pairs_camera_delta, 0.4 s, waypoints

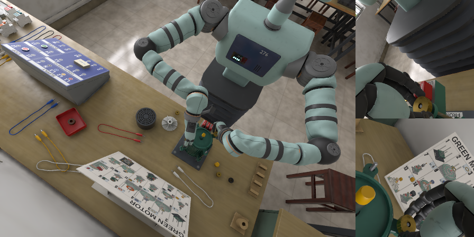R 42 91 734, -15 44 89, -16 88 -46, 17, tips 11 23 104, 20 54 105, 4 52 105. L 174 69 766, -15 43 89, 10 90 -42, 18, tips 14 -23 105, 20 -54 105, 5 -54 105. Base. Camera 1659, 15 -43 -89

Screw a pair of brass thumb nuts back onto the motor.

R: position x=+1 y=+0 z=+0 rotation rx=+5.5 ry=-15.2 rz=-30.9 grip=+6 thumb thumb_x=-1 thumb_y=-3 thumb_z=+0 index index_x=+0 index_y=+4 index_z=+0 middle middle_x=+0 middle_y=+2 middle_z=+0 | L: position x=+0 y=-1 z=+0 rotation rx=+4.4 ry=-14.9 rz=-30.7 grip=+6 thumb thumb_x=+0 thumb_y=+2 thumb_z=+0 index index_x=+0 index_y=-3 index_z=+0 middle middle_x=+0 middle_y=-4 middle_z=+0 | base forward=+0 left=+0 turn_left=+0.0
